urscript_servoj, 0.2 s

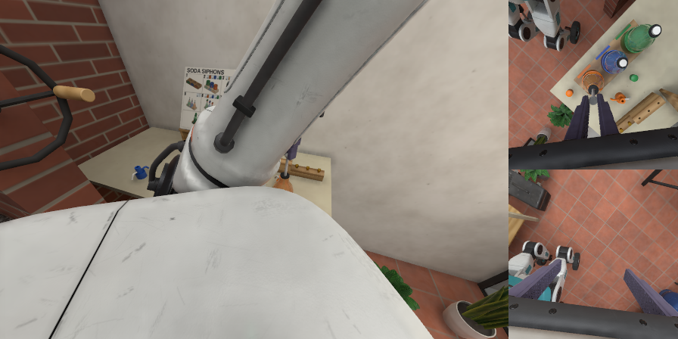R joints 18 109 14 128 -55 102 -138, 264 -352 298, 0 0 -100, 0 -100 0, 128. L joints 149 -14 109 120 37 67 -60, 257 463 272, 0 0 -100, -40 91 0, 16. Torso joints 310. Base. Head 79 38. Camera 86 85 531, 15 77 -62, 98 -19 0
servoj([0.3135, 1.9017, 0.2464, 2.2392, -0.9546, 1.7868, -2.4164]) # right
rq_move(0) # right
servoj([2.5989, -0.2522, 1.9068, 2.0931, 0.6523, 1.1717, -1.0455]) # left
rq_move(222) # left
set_torso([0.310])
set_base([0.000, 0.000, 0.0000])
set_head([1.3800, 0.6691])

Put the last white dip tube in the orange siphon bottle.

servoj([0.3130, 1.9012, 0.2453, 2.2403, -0.9563, 1.7861, -2.4160]) # right
servoj([2.5635, -0.2064, 1.9740, 2.1643, 0.7263, 1.0344, -1.0879]) # left
rq_move(240) # left
set_base([0.000, 0.000, -0.0001])
